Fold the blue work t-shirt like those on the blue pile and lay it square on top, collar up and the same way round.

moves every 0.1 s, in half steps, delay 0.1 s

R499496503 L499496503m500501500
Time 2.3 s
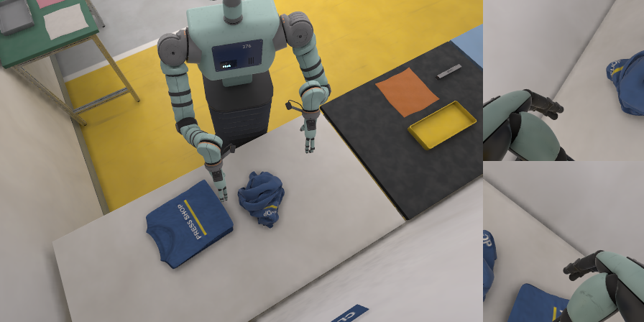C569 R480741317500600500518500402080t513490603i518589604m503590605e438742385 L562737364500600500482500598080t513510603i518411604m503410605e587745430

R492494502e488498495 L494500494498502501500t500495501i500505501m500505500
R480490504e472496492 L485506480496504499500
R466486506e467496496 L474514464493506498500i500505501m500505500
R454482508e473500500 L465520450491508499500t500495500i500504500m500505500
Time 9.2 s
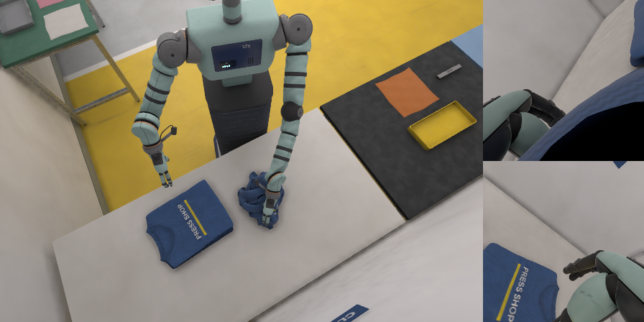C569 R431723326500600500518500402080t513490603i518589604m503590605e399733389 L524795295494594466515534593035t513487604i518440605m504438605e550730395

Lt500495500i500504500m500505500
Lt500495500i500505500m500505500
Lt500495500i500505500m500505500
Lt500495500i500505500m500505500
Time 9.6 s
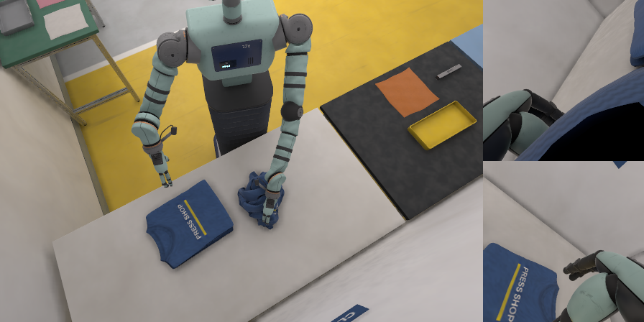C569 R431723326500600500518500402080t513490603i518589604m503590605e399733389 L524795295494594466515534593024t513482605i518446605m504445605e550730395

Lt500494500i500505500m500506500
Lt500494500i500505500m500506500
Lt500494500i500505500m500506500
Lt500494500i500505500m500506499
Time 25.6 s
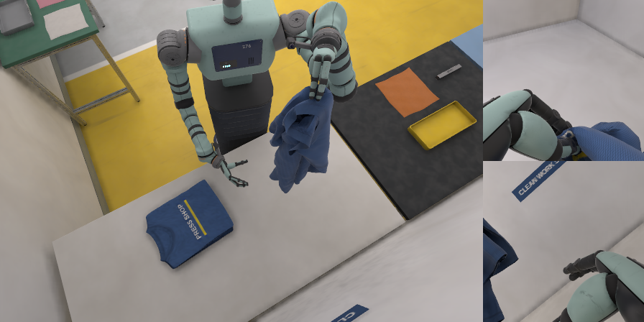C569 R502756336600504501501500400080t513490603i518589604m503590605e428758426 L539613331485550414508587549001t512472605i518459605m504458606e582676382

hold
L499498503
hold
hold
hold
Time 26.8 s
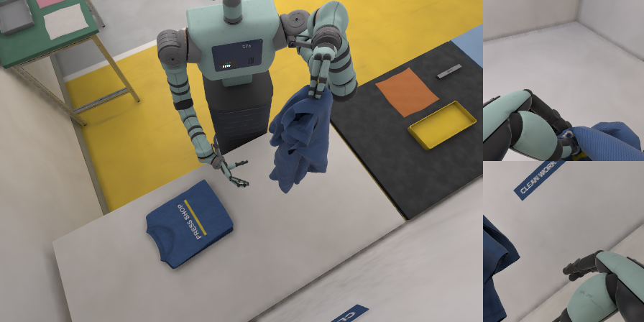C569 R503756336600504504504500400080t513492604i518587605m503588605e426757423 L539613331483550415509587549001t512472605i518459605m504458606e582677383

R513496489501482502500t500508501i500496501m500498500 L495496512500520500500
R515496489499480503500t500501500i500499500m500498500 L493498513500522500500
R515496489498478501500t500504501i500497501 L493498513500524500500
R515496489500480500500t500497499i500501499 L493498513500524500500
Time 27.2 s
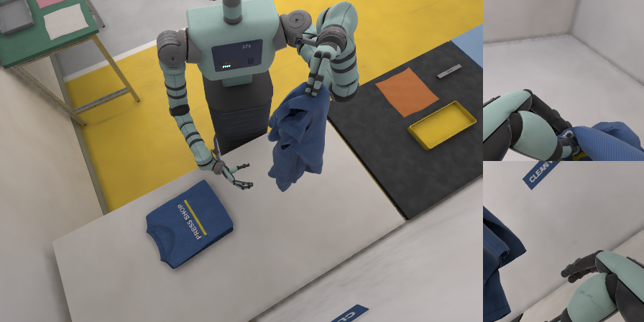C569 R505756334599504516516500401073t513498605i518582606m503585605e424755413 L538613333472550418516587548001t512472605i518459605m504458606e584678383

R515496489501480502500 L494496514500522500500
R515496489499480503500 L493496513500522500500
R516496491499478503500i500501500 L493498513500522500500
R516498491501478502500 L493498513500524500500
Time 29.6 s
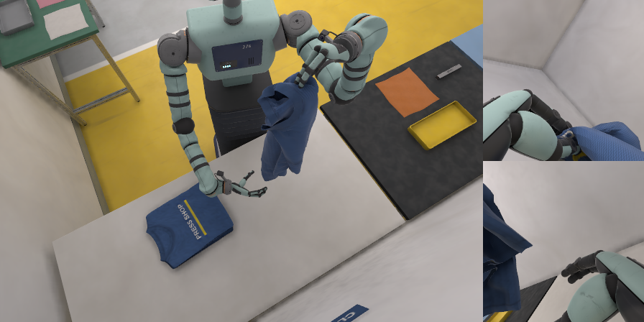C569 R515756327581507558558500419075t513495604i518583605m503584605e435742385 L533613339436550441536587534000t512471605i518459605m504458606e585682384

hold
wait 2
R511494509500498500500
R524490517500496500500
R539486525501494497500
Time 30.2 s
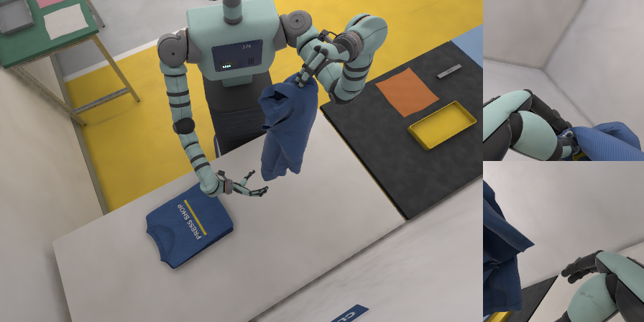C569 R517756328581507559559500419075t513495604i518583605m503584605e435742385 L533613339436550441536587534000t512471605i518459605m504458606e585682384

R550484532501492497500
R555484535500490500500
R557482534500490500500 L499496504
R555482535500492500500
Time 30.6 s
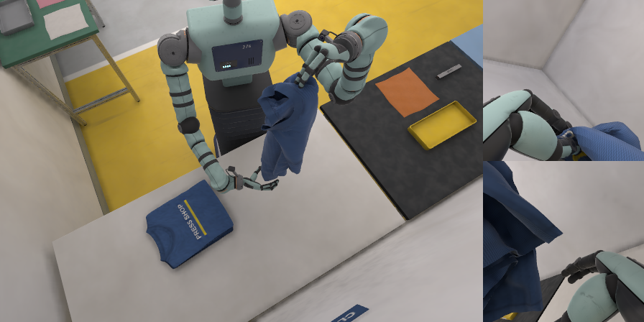C569 R528753334577506564564500423075t513495604i518583605m503584605e440742386 L533613339436550441536587534000t512471605i518459605m504458606e585682384

R553484534500492500500
R543486528499492498500
R528490521
R512494511500498500500
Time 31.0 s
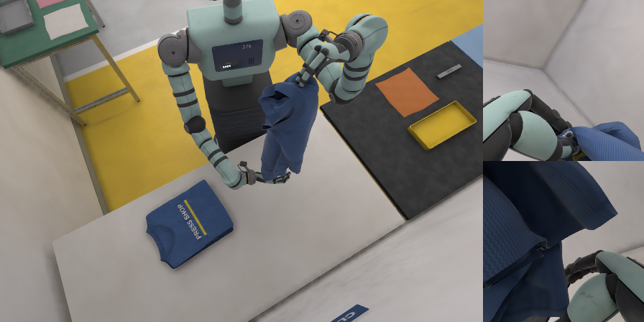C569 R539750341573505569569500427075t513495604i518583605m503584605e447741386 L533613340436550441536587534000t512471605i518459605m504458606e585681384

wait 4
R499496503
hold
hold
hold
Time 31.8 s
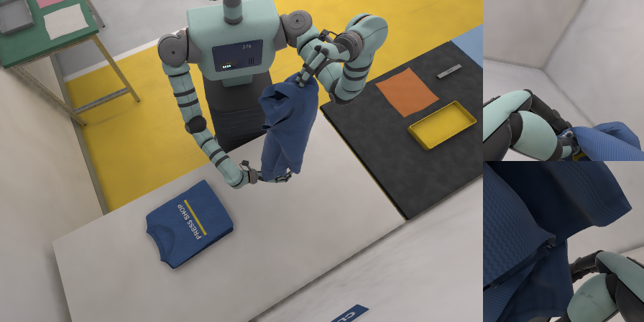C569 R540750341572505569569500428075t513495604i518583605m503584605e448740386 L533613339436550441536587534000t512471605i518459605m504458606e585681384

hold
Rt500504500i500497500m500497500
Rt500506500i500495500m500495500
Rt500506500m500495500
Rt500506500i500496500m500495500
Rt500506500i500495500m500495500
Rt500506500m500495500
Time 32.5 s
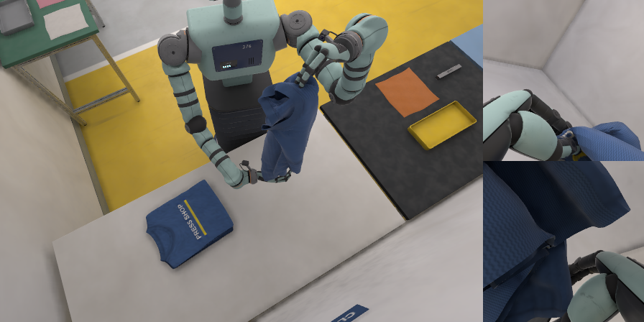C569 R540750341572505569569500428063t513502604i518578605m504578605e448740386 L533613340436550441536587534000t512471605i518459605m504458606e585681384

Rt500506500i500495500m500495500
Rt500505500i500495500m500495500
Rt500505500i500495500m500495500
Rt500505500i500495500m500495500
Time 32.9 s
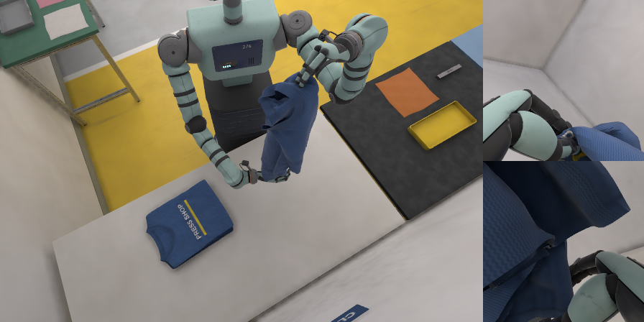C569 R540750341572505569569500428050t513509604i518572605m504572605e448740386 L533613339436550441536587534000t512471605i518459605m504458606e585681384

Ri500495500m500495500
Rt500504500i500495500m500495500
Rt500503500i500495500m500495500
Rt500504500i500495500m500495500
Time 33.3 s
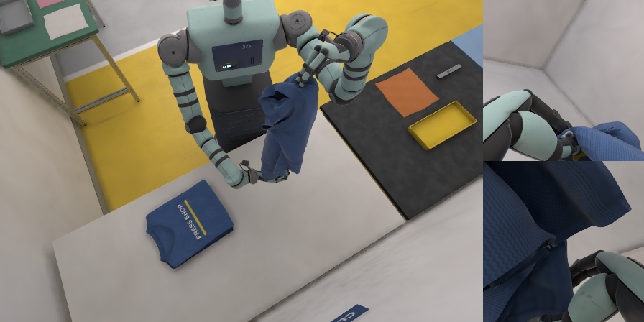C569 R540750341572505569569500428040t513513604i518566605m504566605e448740386 L533613339436550441536587534000t512471605i518459605m504458606e585681384

Ri500495500m500495500
Rt500504500i500495500m500495500
Rt500504500i500495500m500495500
Rt500504500i500494500m500495500
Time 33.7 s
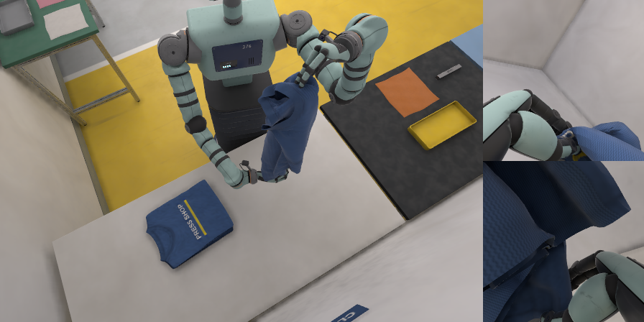C569 R540750341572505569569500428030t513517604i518560605m504560605e448740386 L533613339436550441536587534000t512471605i518459605m504458606e585681384

Rt500504500i500494500m500495500
Rt500504500i500494500m500495500
Rt500504500i500494500m500495500
Rt500504500i500494500m500495500 Li497520489
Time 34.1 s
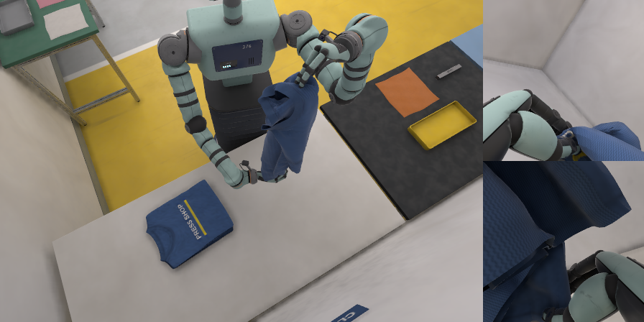C569 R540750341572505569569500428019t513522604i518553606m504554605e448740386 L533613339436550441536587534000t512471605i518459605m504458606e585681384

Rt499504500i500494500m500495500
Rt499505500i500494500m500495500
Rt500505500i500494500m500495500
Rt500505500i500493499m500495500
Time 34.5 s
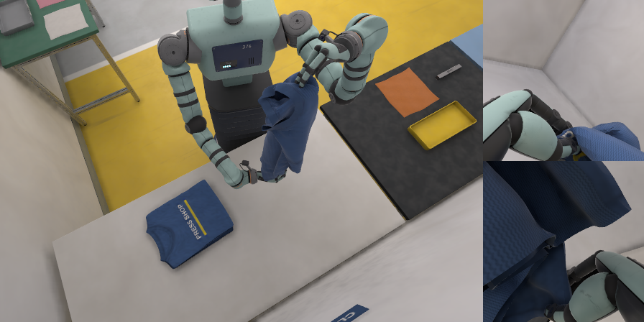C569 R540750341572505569569500428010t513526604i518547606m504549605e448740386 L533613340436550441536587534000t512472605i518459605m504458606e585681384

Rt500505500i500493498m500494500
Rt500505500m500494500
Rt500506500m500494500
Rt501509498i499494498m500497498
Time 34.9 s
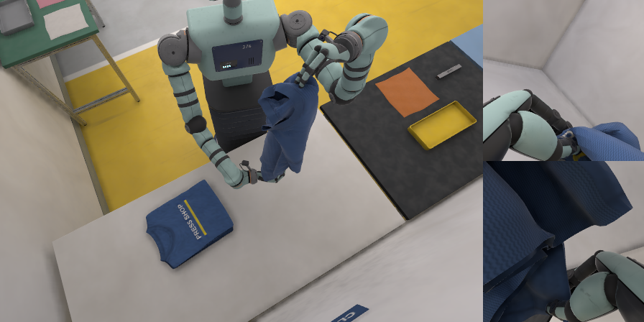C569 R540750341572505569569500428001t513529605i518542605m504543606e448740386 L533613339436550441536587534000t512472605i518459605m504458606e585681384

Rt502522492i498486494m500492496
Rt504532484i496479489m501488493
Rt505535482i496477487m501488493
hold
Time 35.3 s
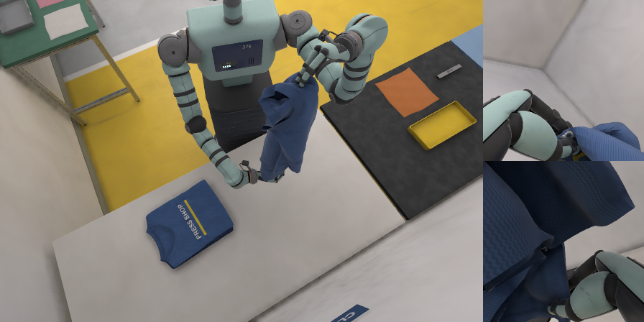C569 R540750341572505569569500428000t512530606i518542605m503540606e448740386 L533613340436550441536587534000t512472605i518459605m504458606e585681384

hold
Rm501489493
hold
hold
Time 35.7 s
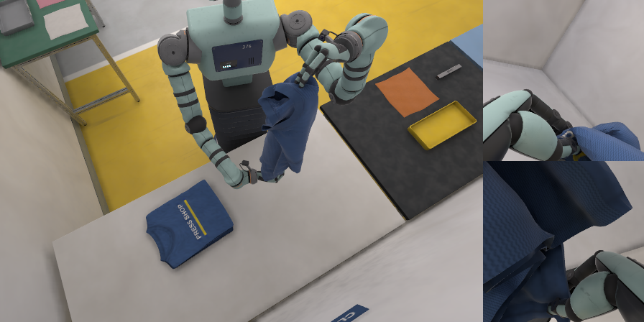C569 R540750341572505569569500428000t511530605i519540605m504540605e448740386 L533613339436550441536587534000t512472605i518459605m504458606e585681384

hold
hold
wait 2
R479494498496502501500 L513506508501500497500e505508503
R458492492491504505500 L533516513503498497500e518518511
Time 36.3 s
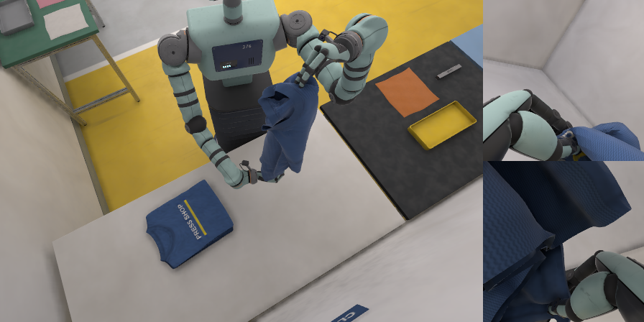C569 R539750341572506569569500427000t511531605i519540605m503539605e448740386 L533614340436550441536586535000t512472605i518459605m504458606e585681384

R437488486486506509500 L549528516505498496500e534524521
R423484482480508510500e423502495 L561536520507498496500e543528528
R414478481476510512500e416498493 L570542524509496495500e547530535
R412472480476510512500e420492498 L572542523509496495500e548530539
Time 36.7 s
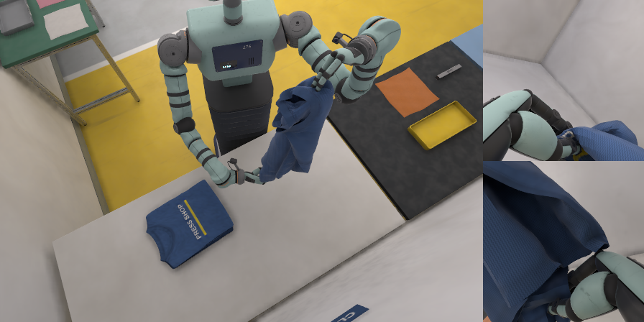C569 R525748337575519563565495424000t511531605i519540605m503539605e435742386 L546621343439554442538584539000t512472605i518459605m504458606e592687388

R417468482476508512500 L568546522509498495500e542530539
R423464482476508512500 L564546522510498493500e537528538
R429462483476510512500 L554546518510496493500
R436460485476510512500 L547546516511496494500
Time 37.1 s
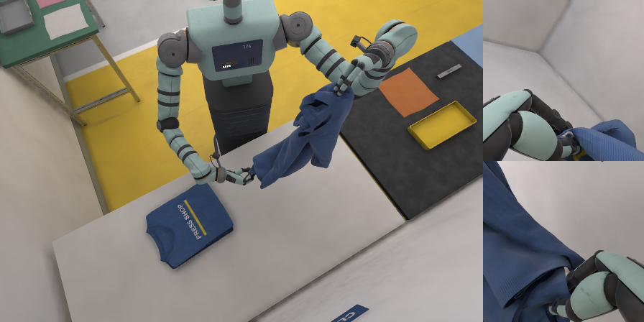C569 R507742333577538552560487421000t511531605i519540605m503539605e418740386 L561632347443561445540579545000t512472605i518460605m504458606e601694397

R443456487477510514500 L543546516511498496500
R448450487480510515500 L538546513512500498500
R452442488481510514500 L533544513512500498500
R451432486481510514500 L533546513512500498500e511528528
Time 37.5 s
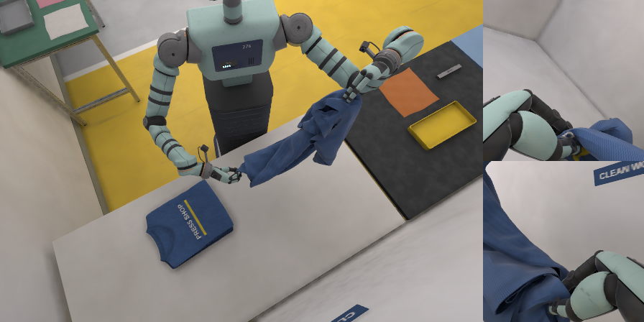C569 R495733329575554538555481419000t511531605i519540605m503539605e405735386 L571644350444566449541575552000t512472605i518460605m504458606e607700405

R453424485481510514500 L531546513513500500500e508528527
R456416487481510514500 L531544513513500500500e509526529
R458410488481510514500 L529544512513500500500
R461406489481510514500m502490494 L526546511513500500500
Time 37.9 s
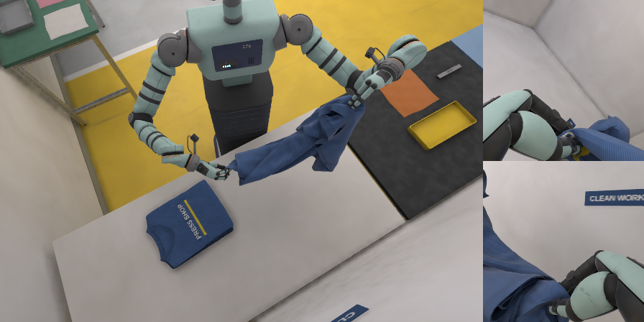C569 R486719326571565525551476418000t510531605i519540605m503539605e395724382 L577653352444570455541570558000t512471605i518460605m504458606e610706411

R466404492481510514500e476438476 L525546511513500500500
R468402493481510514500e482436476 L522546510513500500500
R475402493481510514500e484430476 L519548509512500498500
R479402494481510514500e488426476 L515548508512502498500
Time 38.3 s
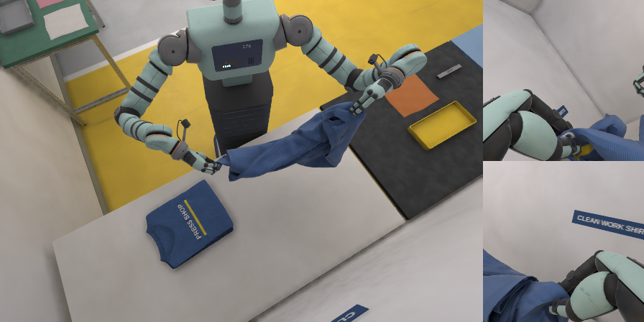C569 R478696322564577508547469418000t510531605i519540605m503539605e389710378 L583666354444574462540564565000t512471605i518460605m504458606e612711418

R485406499481512514500e495428478 L510548505513502500500
R490408501481512514500e502428479 L505548503513500500500
R497412503481512514500e508432479 L501550504513498502500
R502416506483512512500 L497552503514498506500
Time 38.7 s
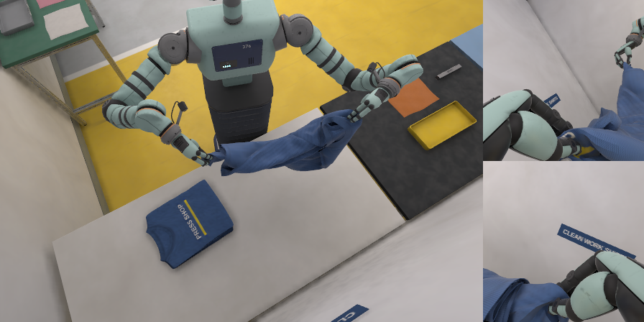C569 R475676321554584491544463418000t510531605i519540605m503539605e387693373 L586678354444577470541558571000t512471605i518460605m504458606e611716423

R507416508482512510500 L492552501513498508500
R514418510484514509500 L489554497514498510500
R518418511484514509500 L482554497514498510500e477536507
R523418512482512510500 L478554497513498508500e473538507
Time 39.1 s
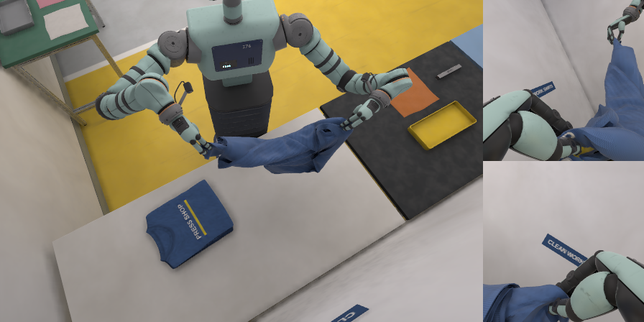C569 R477658322545586475539456419000t510531605i519540605m503539605e390678369 L584690354439575477535552578000t512471605i518460605m504458606e609723427

R529418512482512510500 L472556496513498508500e473536508
R534418514484514509500 L467556496513498508500e473534508
R539418517484514509500 L465556494514498510500e471536507
R544418520482512510500 L460556494514498510500e466534506
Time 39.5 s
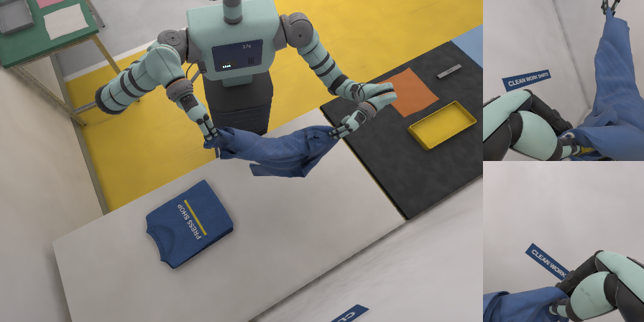C569 R484641323535585461535450421000t510531605i519539605m503539605e400663365 L577703353434573484531546583000t512471605i518460605m504458606e603732429

R550418520482514510500 L455558491515498508500e462534506
R553420521482514510500 L451558492515498508500
R553426523484512509500 L450556493513498508500
R551430522486510509500 L451550492511498507500
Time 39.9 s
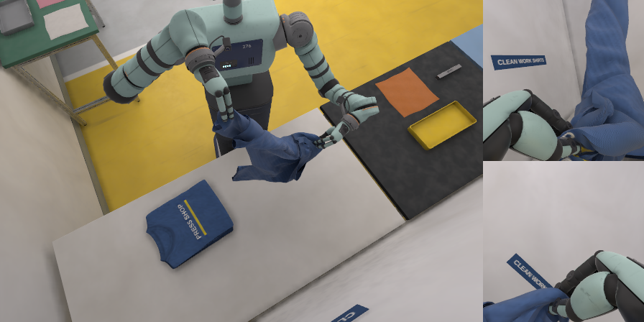C569 R495624326523582448532443424000t510531605i519539605m503539605e415647364 L567717351429569491526539588000t512471605i518460605m504458606e595740431

R543444518487508506500 L460540494508500506500
R532460515491506505500 L469528495506500505500
R516476510494504502500 L480514498
L492502501502500499500
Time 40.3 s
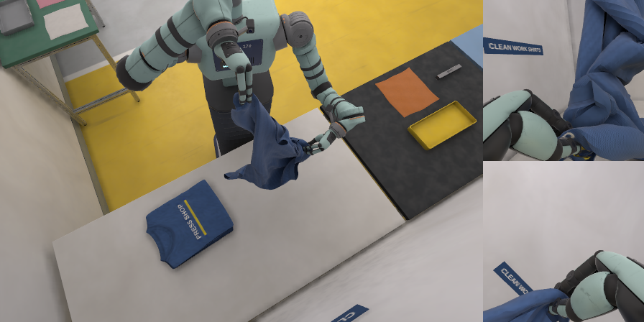C569 R504613329516579441531439427000t510531605i519539605m503539605e428636366 L559725349426567494524535591000t512471605i518460605m504458606e588745432

hold
hold
hold
hold
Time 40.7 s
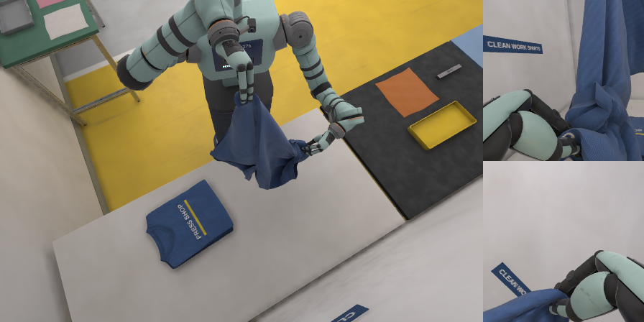C569 R504613329516578440530438427000t510531605i519539605m503539605e429636367 L559726349426567495524534591000t512471605i518460605m504458606e588745432

hold
hold
hold
hold
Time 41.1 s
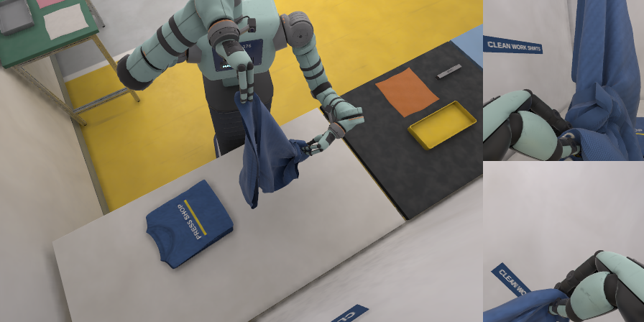C569 R504613329516578440530438427000t510531605i519539605m503539605e429636367 L559725349426567495524534591000t512471605i518460605m504458606e588745432

hold
hold
hold
hold
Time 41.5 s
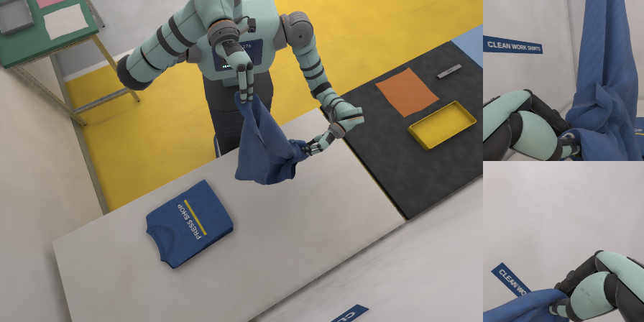C569 R504613329516578440530438427000t510531605i519539605m503539605e429636367 L559725349426567495524534591000t512471605i518460605m504458606e588745432

hold
hold
hold
Lt504467484i497518490m500511494
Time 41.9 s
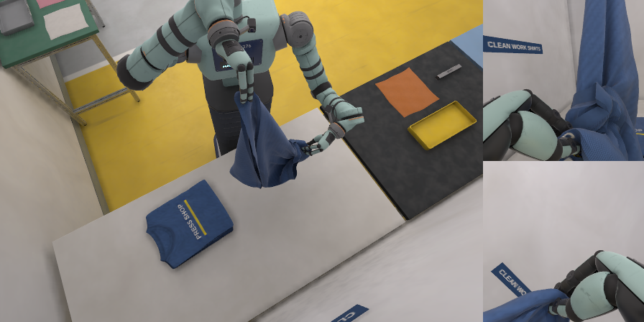C569 R504613329516578440530438427000t510531605i519539605m503539605e429636367 L559725349426567495524534591000t512471605i518460605m504458606e588745432

Lt502482494i499503498m499498499
Lt500512501i500476503m499474502
Lt500532500i500461501m500465500
Lt500538499i499463500m501464498
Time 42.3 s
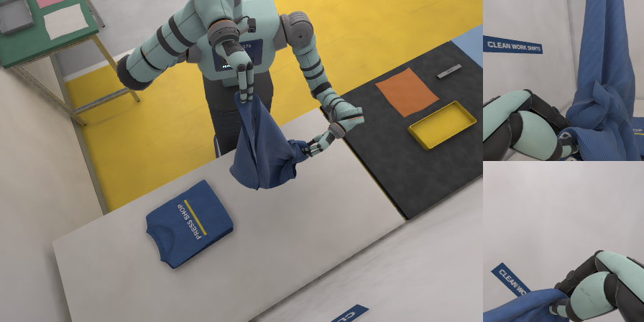C569 R504613329516578440530438427000t510531605i519539605m503539605e429636367 L559726349426567495524534591014t512473605i518449607m503444608e588745432

Lt500526498i499475497m501479497
Lt500510498i500490498m500491498
hold
hold
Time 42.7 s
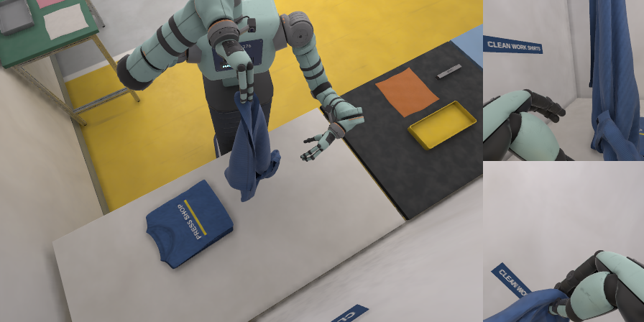C569 R504613329516578440530438427000t510531605i518539605m503539605e429636367 L559726349426567495524534591075t512505605i518417605m504417605e588745432

Ri496480488
hold
hold
hold
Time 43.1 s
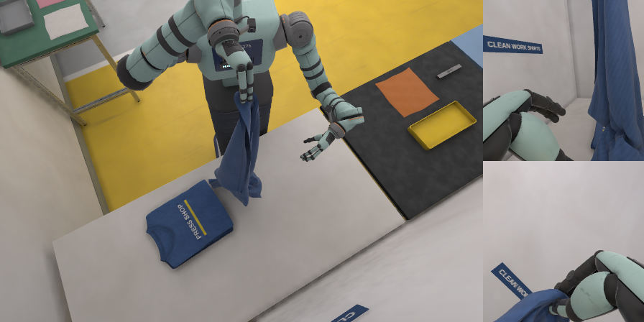C569 R504613329516578440530438427000t510531605i518539605m503539605e429636367 L559726349426567495524534591075t512505605i518417605m503417605e588745432

hold
L496498501
hold
hold
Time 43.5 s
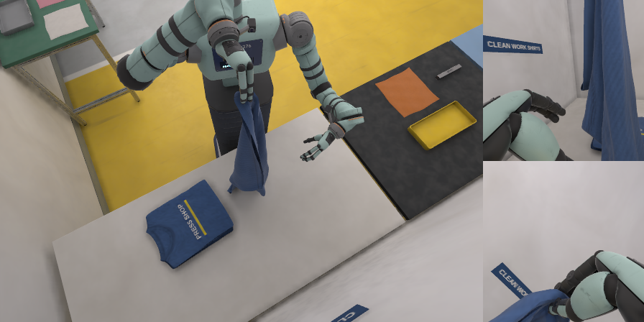C569 R504613329516578440530438427000t510531605i518539605m503539605e429636367 L559726349426567495524534591075t512505605i518417605m503417605e588745432

hold
hold
hold
hold
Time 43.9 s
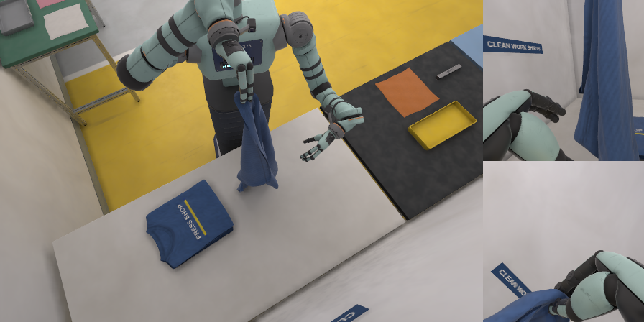C569 R504613329516578440530438427000t510531605i518539605m503539605e429636367 L559726349426567495524534591075t512505605i518417605m503417605e588745432

hold
hold
hold
hold
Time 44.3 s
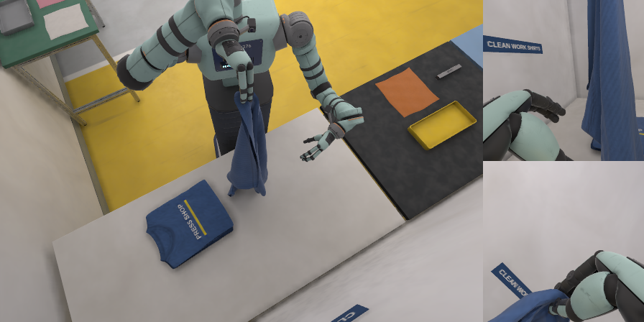C569 R504613329516578440530438427000t510531605i518539605m503539605e429636367 L559726349426567495524534591075t512505605i518417605m503417605e588745432

hold
hold
hold
hold
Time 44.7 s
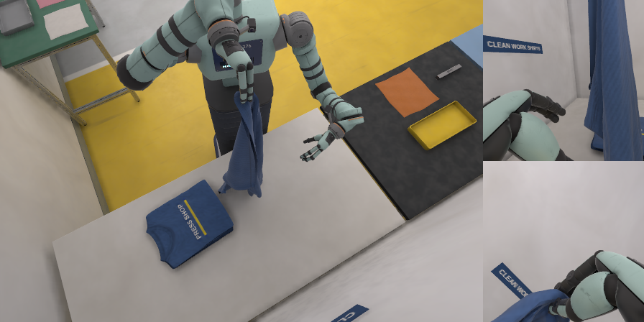C569 R504613329516578440530438427000t510531605i518539605m503539605e429636367 L559726349426567495524534591075t512505605i518417605m503417605e588745432

hold
hold
hold
hold
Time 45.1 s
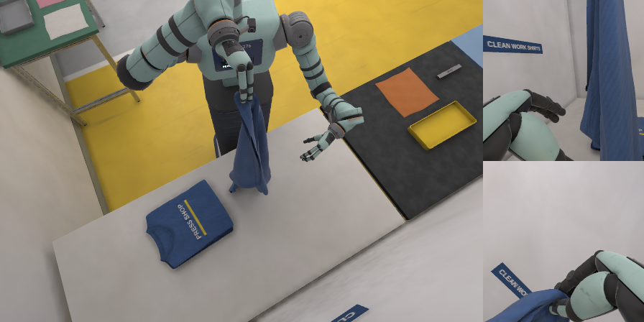C569 R504613329516578440530438427000t510531605i518539605m503539605e429636367 L559726349426567495524534591075t512505605i518417605m503417605e588745432

hold
hold
hold
hold
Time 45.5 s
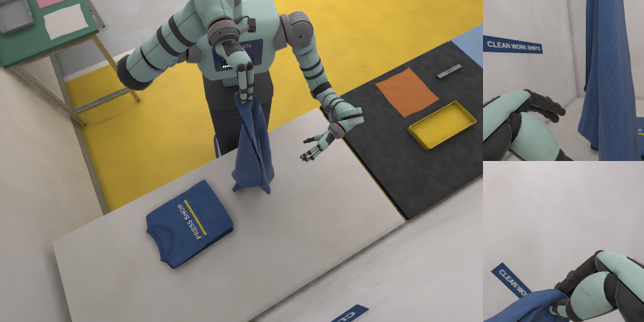C569 R504613329516578440530438427000t510531605i518539605m503539605e429636367 L559726349426567495524534591075t512505605i518417605m503417605e588745432

hold
hold
hold
hold
